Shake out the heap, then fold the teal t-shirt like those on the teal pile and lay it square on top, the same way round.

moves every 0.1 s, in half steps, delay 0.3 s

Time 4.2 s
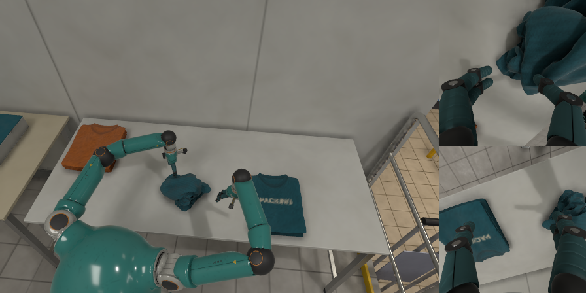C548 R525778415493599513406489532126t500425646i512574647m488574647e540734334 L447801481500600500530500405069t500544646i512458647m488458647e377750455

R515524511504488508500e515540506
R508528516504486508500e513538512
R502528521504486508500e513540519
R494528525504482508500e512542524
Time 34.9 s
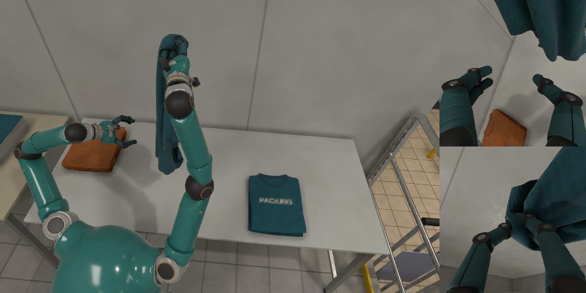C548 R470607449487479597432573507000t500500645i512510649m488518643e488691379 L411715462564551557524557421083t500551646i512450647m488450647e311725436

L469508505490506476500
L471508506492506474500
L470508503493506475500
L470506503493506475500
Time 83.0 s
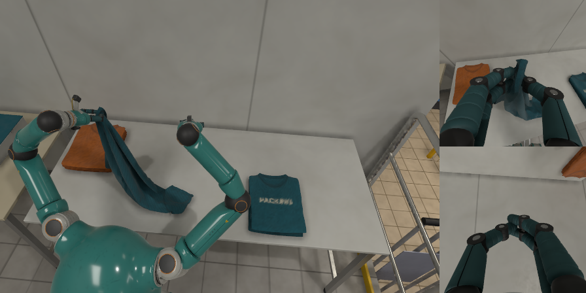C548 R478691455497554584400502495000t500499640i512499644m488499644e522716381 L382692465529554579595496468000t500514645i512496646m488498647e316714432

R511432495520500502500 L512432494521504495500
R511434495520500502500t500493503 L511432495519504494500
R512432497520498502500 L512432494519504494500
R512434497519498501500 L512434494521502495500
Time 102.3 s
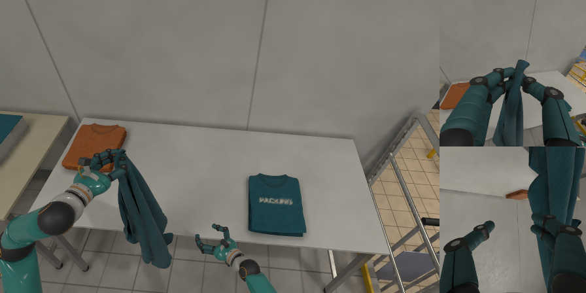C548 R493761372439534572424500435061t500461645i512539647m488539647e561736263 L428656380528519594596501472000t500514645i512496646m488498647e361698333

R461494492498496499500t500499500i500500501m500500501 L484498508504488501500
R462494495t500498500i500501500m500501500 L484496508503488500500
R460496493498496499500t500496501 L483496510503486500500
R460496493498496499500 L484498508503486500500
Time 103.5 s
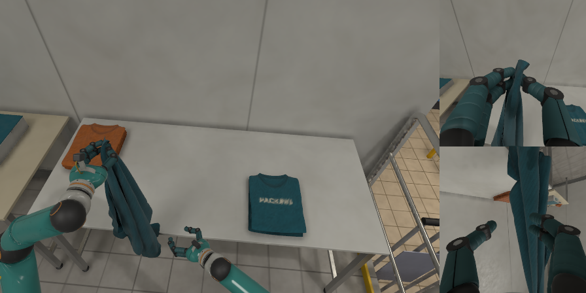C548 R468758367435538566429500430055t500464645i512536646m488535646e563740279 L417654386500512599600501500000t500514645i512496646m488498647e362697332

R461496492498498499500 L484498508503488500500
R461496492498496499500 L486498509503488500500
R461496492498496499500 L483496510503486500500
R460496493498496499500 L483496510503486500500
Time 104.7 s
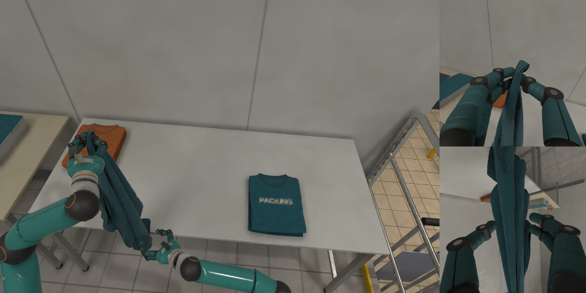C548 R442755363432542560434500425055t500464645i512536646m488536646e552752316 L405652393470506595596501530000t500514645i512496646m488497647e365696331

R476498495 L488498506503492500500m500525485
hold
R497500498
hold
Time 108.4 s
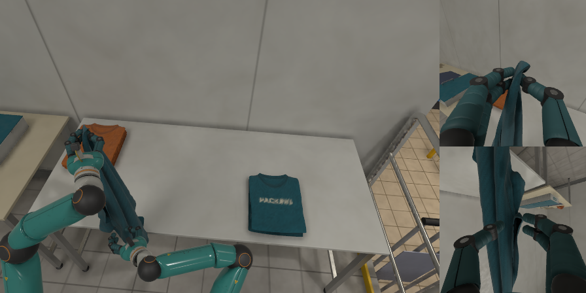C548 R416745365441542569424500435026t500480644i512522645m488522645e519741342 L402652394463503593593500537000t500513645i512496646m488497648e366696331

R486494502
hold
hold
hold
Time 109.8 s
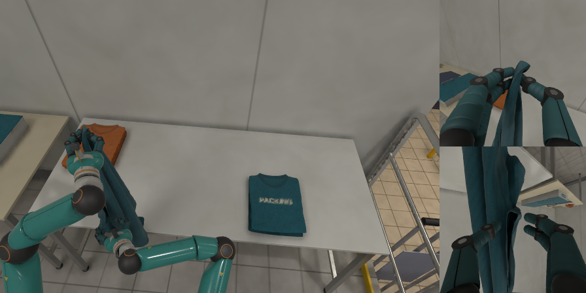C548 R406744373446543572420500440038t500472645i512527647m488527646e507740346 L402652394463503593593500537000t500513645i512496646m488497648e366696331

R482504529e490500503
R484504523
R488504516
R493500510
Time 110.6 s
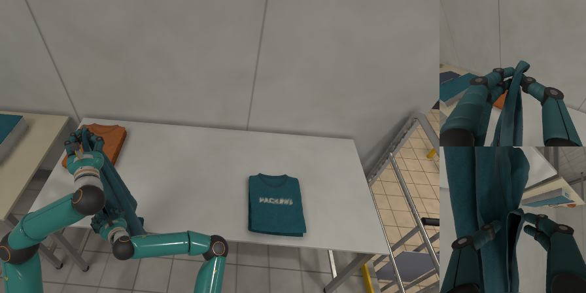C548 R399746383446543572420500440038t500472645i512527647m488527646e502741348 L402652394463503593593500537000t500513645i512496646m488497648e367696331

hold
hold
hold
hold
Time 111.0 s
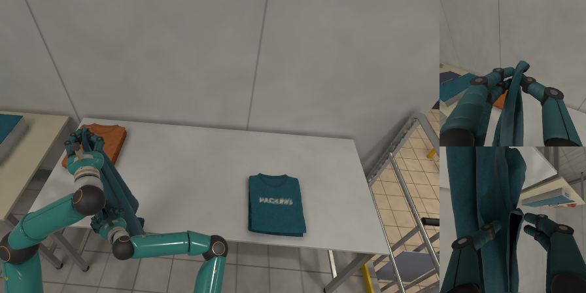C548 R399746383446542572420500440038t500472645i512527647m488527646e502741348 L402652394463503593593500537000t500513645i512496646m488497648e367696331

hold
hold
hold
hold
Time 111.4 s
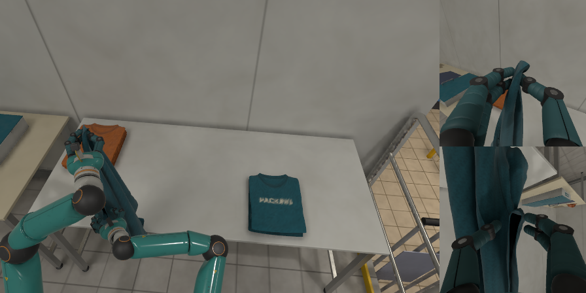C548 R399746383446542572420500440038t500472645i512527647m488527646e502741348 L402652394463503593593500537000t500513645i512496646m488497648e367696331

hold
hold
hold
hold
hold
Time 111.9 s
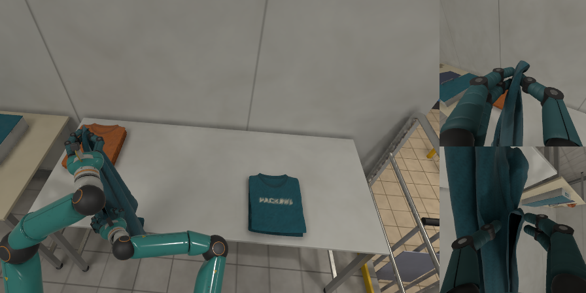C548 R399746383446542572420500440038t500472645i512527647m488527646e502741348 L402652394463503593593500537000t500513645i512495646m488497648e367696331

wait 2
R500490500
R500482500502500501500
R500486500
hold
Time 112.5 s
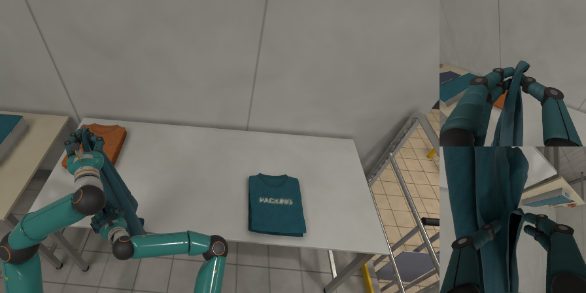C548 R399746383446542572420500440038t500472645i512527647m488527646e502741348 L402652394463503593593500537000t500513645i512495646m488497648e367696331

hold
hold
hold
hold
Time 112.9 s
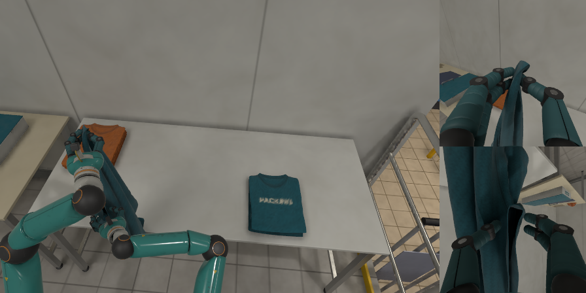C548 R399743383445542573420500440038t500472645i512527647m488527646e502740348 L402652394463503593593500537000t500513645i512495646m488497648e367696331

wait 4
R493502507
R485506517
R482508521
R482506521
R482506521
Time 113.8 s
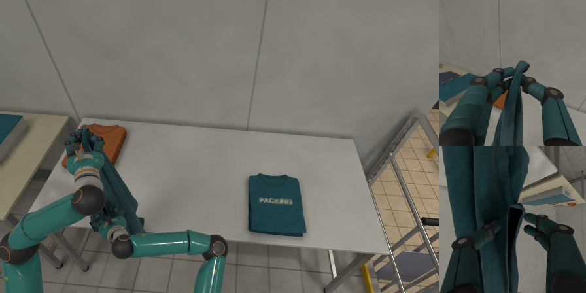C548 R398743384445542573420500440038t500472645i512527647m488527646e501741348 L402652394463503593593500537000t500513645i512495646m488497648e367696331

R484506518
R490504510
hold
hold
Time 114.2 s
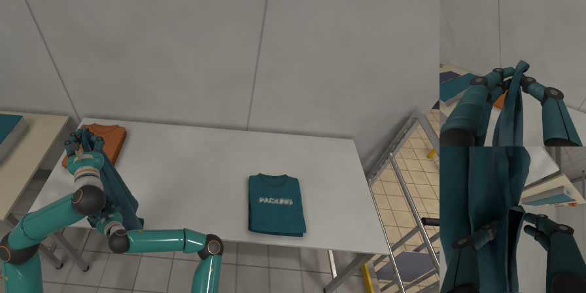C548 R395745388445542573420500440038t500472645i512527647m488527646e498742349 L402652394463503593593500537000t500513645i512495646m488497648e367696331

hold
hold
hold
hold
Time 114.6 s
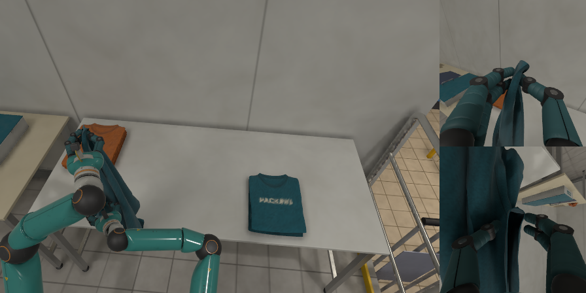C548 R393745390445542573420500440038t500472645i512527647m488527646e496742349 L402652394463503593593500537000t500513645i512495646m488497648e367696331

hold
hold
hold
hold
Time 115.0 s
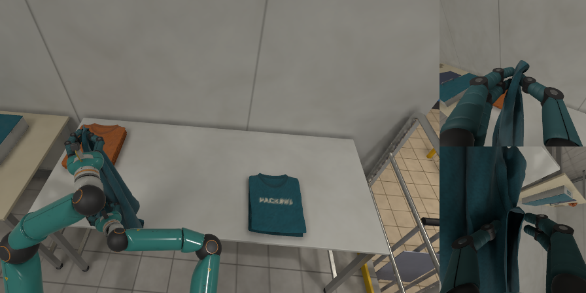C548 R393745389445542573420500440038t500472645i512527647m488527646e496742349 L402652394463503593593500537000t500513645i512495646m488497648e367696331

hold
hold
hold
hold
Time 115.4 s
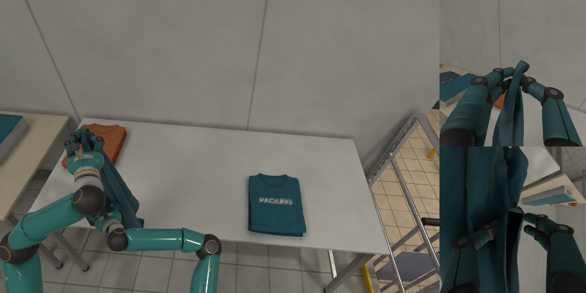C548 R393745389445542573420500440038t500472645i512527647m488527646e497742349 L402652394463503593593500537000t500513645i512495646m488497648e367696331

hold
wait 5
R498498503t500502500i500499500m500499500
R495498506500500497500t500505500i500495500m500495500
R493498507
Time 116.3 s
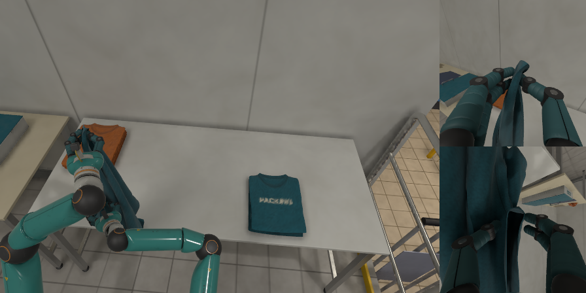C548 R393745389445542573420500440038t500472645i512527647m488527646e496742349 L402652394463503593593500537000t500513645i512495646m488497648e367696331

R493498507t500505500i500495500m500495500
R494498505t500506498i500496499m500496499
R494498505t500517494i500487496m500488496
Rt500525489i500480493m500481493
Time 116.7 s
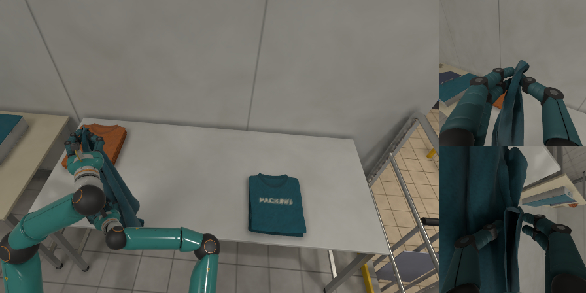C548 R392745391446543573420501440029t500476645i512523647m488523646e495742349 L402652394463503593593500537000t500513645i512495646m488497648e367696331

Rt500518492i500485495m500485495
Rt500506499i500494499m500493499
Rt500498503i500500502m500499502
Rt500496504i500501502m500501502
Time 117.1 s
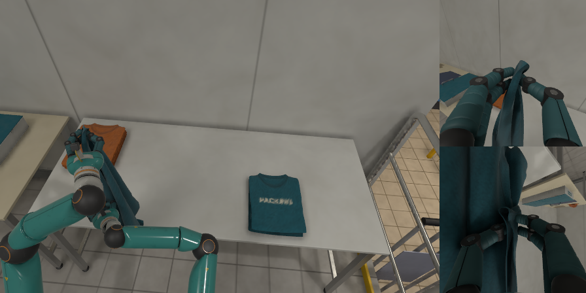C548 R391745392446543572420501440000t500496638i512508642m488508642e494741349 L402652394463503593593500537000t500513645i512495646m488497648e367696331

Rt500496504i500502502m500502502
Rt500496502
Rt500497502
Ri500501501m500501501
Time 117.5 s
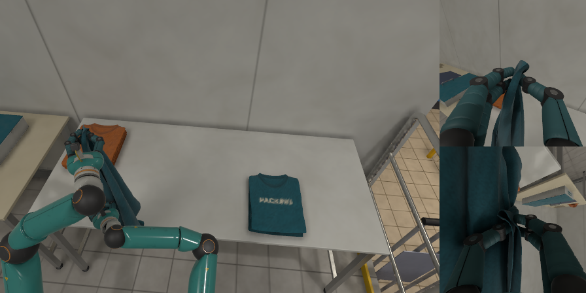C548 R391745392446543572420501440000t500492642i512509644m488509644e494741349 L402652394463503593593500537000t500513645i512495646m488497648e367696331

Rt500498501i500501501m500501501
Ri500501501m500501501
Rt500499501
hold
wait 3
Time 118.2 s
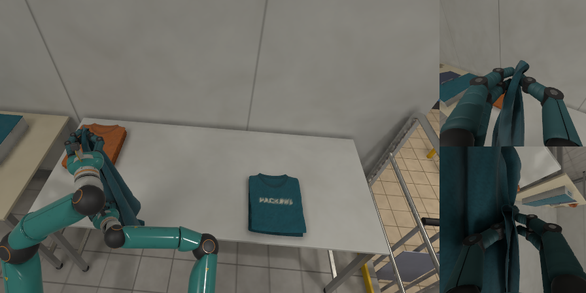C548 R391745392446543573420501440006t500488645i512512646m488511646e494741349 L402652394463503593593500537000t500513645i512495646m488497648e367696331

hold
hold
hold
Rt500503499i500498499m500498499
Rt500512494i500491496m500491496
Rt500521488i500483492m500483492
Rt500524485i500480490m500480490
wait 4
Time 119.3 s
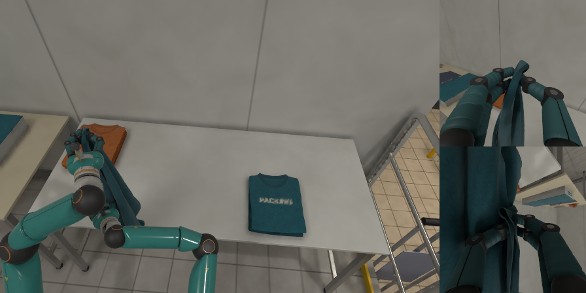C548 R391745392446543573420501440000t500496642i512506644m488506644e494741349 L402652394463503593593500537000t500513645i512495646m488497648e367696331

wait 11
R511500491500500497500 L497500498498500499500
R524500478500500493500 L495502496496502499500
R536498467501498491500 L494502495496504499500
R544496460501498488500 L493504493494504498500
R548494461501498488500 L491508491492504497500
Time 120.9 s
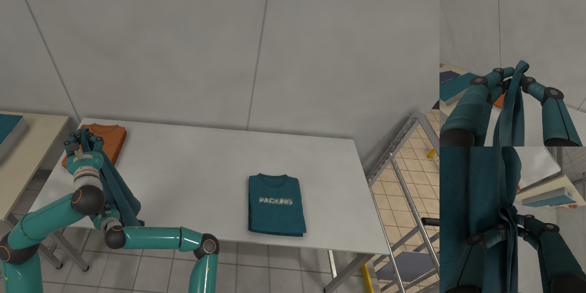C548 R393745390447544572420502440000t500496642i512506644m488506644e495741349 L402652394463505593593500537000t500513645i512495646m488497648e366696331

R547494462501498488500 L491510491494504498500
R546494464502500487500 L490512493494504498500
R546490467501500486500 L492514494492506497500
R547490470499498487500 L492514494492506497500
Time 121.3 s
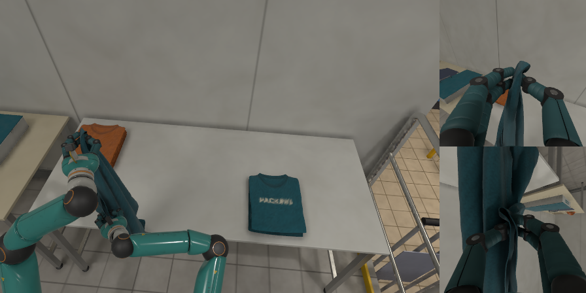C548 R403744382449547572421509439000t500496642i512506644m488506644e502738347 L400653393466509594594500534000t500513645i512495646m488497648e364696330

R546490471501498488500 L493516493493504500500
R547488472502500487500 L493516493493504500500
R546488474501498486500e534478477 L494518491492504497500
R544488477499498487500e535478476 L491518491492504497500
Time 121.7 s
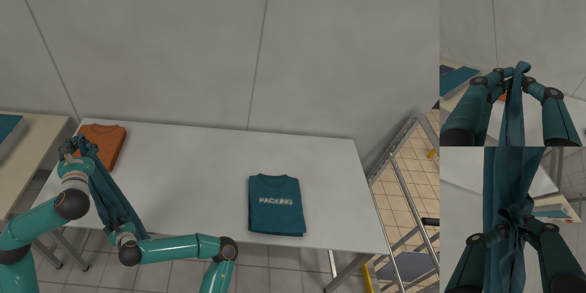C548 R414742373453551572424518438000t500496642i512506644m488506644e512734342 L398657391470515594595501530000t500513645i512495646m488497648e360697331

R545488479501500488500 L494520491492506497500
R546488481502500487500 L496520492492506497500
R545486483502498487500 L495520494492504497500
R545484483499498487500 L496520492494504498500
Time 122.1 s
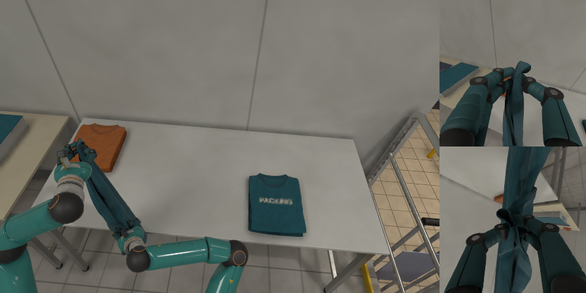C548 R424739368458554573426526438000t500496642i512505644m488506644e519729337 L397661389475521594597500526000t500513645i512495646m488497648e356698332

R545486486499498487500 L497522490491504499500
R544484487501498486500 L495522489488506499500
R544482490499500484500 L496524492487506498500
R543478492499500484500 L496528492487506498500
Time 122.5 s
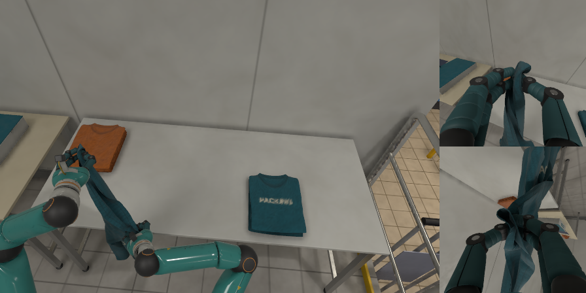C548 R434736364462558573430534437000t500496642i512505644m488506644e526727332 L396666387478526594597500523000t500513645i512495646m488497648e353699333

R544476495499498484500 L497530490486506499500e484504498
R547476497499498484500 L497530490484506498500e480502493
R546474499501500486500 L497532490484506498500e480502493
R543470502499498487500 L497536490486506499500e480506498
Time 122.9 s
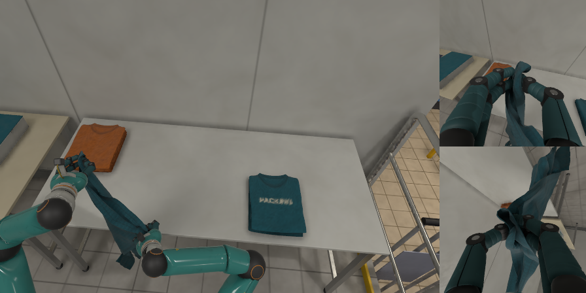C548 R444732362469562572436542436000t500496642i512505644m488506644e531725327 L395673385483536592598501518000t500513645i512495646m488497648e350701333

R545468506498498486500 L497538490487508498500e478508499
R547468507499500484500 L497540490484508498500e480510500
R546466509499500484500 L497542490484506498500e482510501
R545464510499500484500 L498544489485506497500e480512503
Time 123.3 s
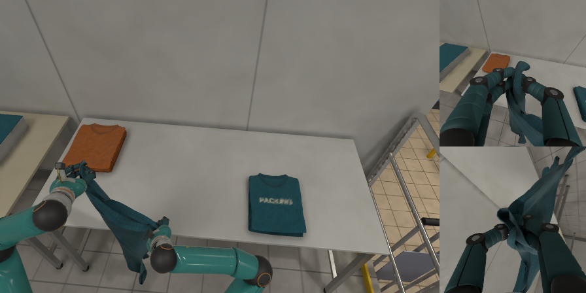C548 R455726362474566571441548435000t500496642i512505644m488506644e535723323 L395681383488546588599501512000t500513645i512496646m488497648e345702332

R545464513501500486500 L500544490487506498500
R545462516501498486500 L500546490486508499500
R544460517499498484500 L500548490484508498500
R543460519499500484500e501476478 L500548490484506498500
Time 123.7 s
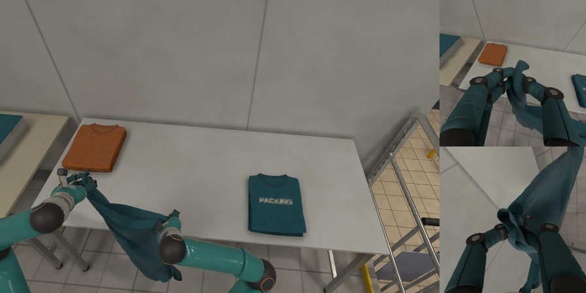C548 R465718365482568571447554434000t500496642i512505644m488506644e536721320 L395691381493555583600501507000t500513645i512496646m488497648e341705333

R543460519501500486500e502474474 L497548490486506499500
R537466514501498488500e501484486 L499540492488506499500
R527476514500500490500 L502530494491504499500e484506495
R516486509502500494500 L501516496494502498500e489500492
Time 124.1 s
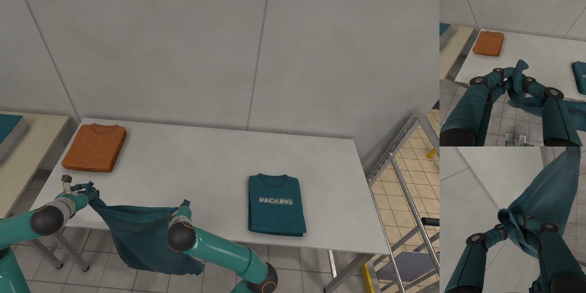C548 R474711368488571570454558433000t500496642i512505643m488506644e536718317 L395700379498563578600501503000t500513645i512496646m488497647e338708335

L498506499
hold
hold
hold
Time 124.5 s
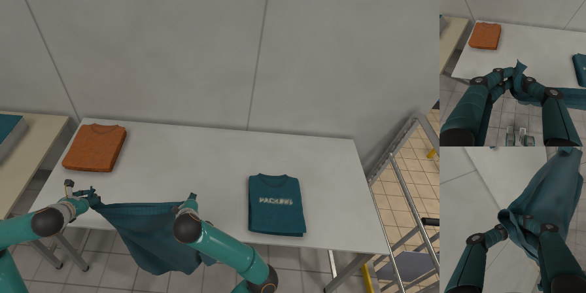C548 R479706370491571570458561433000t500496642i512505643m488506644e536716315 L395706378500567574600500500000t500514645i512496646m488497647e335710335

hold
hold
hold
hold
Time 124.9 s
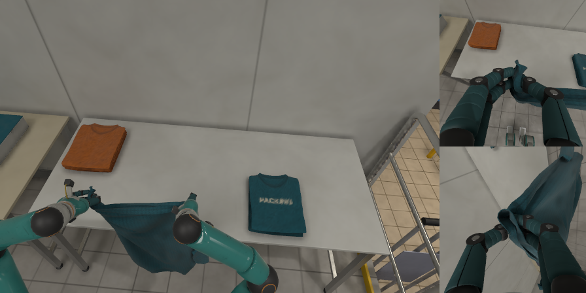C548 R479706370491571570458561433000t500496642i512505643m488506644e536716315 L395706378500567574600500500000t500514645i512496646m488497647e335710335

hold
hold
hold
hold
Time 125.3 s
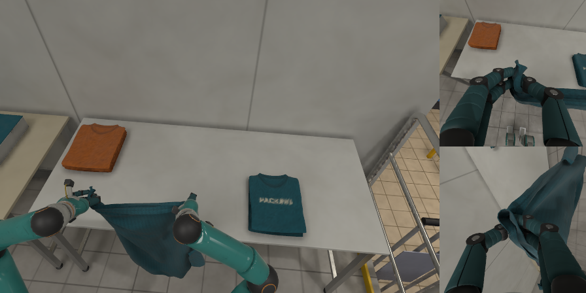C548 R479706370491571570458561433000t500496642i512505643m488506644e536716315 L395706378500567574600500500000t500514645i512496646m488497647e335710335

hold
hold
hold
hold
